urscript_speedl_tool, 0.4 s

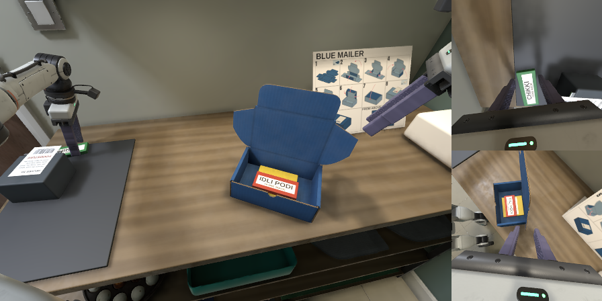R 316 245 358, -36 91 21, 60 5 80, 39. L -504 443 518, -19 98 -8, 36 0 -93, 64. Base. Head 20 42. Camera 474, 0 67 74, 100 0 0

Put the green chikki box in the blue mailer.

speedl(in_tool([0.000, 0.000, 0.000, 0.00, 0.00, 0.00]), a=5) # right
rq_move(176) # right
speedl(in_tool([0.004, 0.000, 0.013, -0.01, 0.00, -0.02]), a=5) # left
rq_move(128) # left
set_base([0.000, 0.000, 0.000])
set_head([0.00, 0.00])
